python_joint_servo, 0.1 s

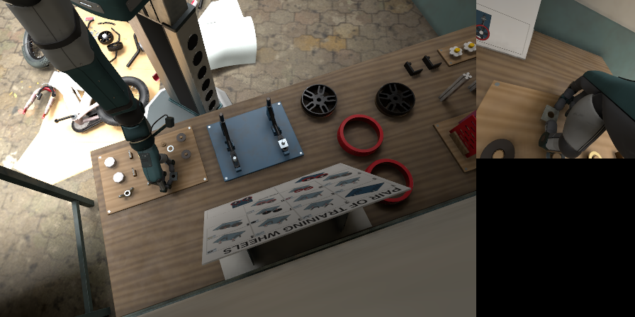R joints -50 71 109 -41 26, 357 402 7, -14 25 -96, 87 49 0, 11, tips 18 28 107, 18 64 108, 6 44 67. Torso joints 820. Base. Camera 417 752 825, -25 -25 -94, -55 83 -7
arm.servo_j([-0.878, 1.243, 1.910, -0.711, 0.460])
arm.gripper.move(0.011)
arm.move_thumb(0.018, 0.028, 0.107)
arm.move_index(0.018, 0.064, 0.108)
arm.move_middle(0.006, 0.044, 0.067)
torso.move(0.820)
base.move(0.000, 0.000, 0.000)

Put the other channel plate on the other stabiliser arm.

arm.servo_j([-0.880, 1.192, 1.950, -0.700, 0.454])
arm.gripper.move(0.000)
arm.move_thumb(0.017, 0.032, 0.104)
arm.move_index(0.018, 0.058, 0.105)
arm.move_middle(0.006, 0.044, 0.065)
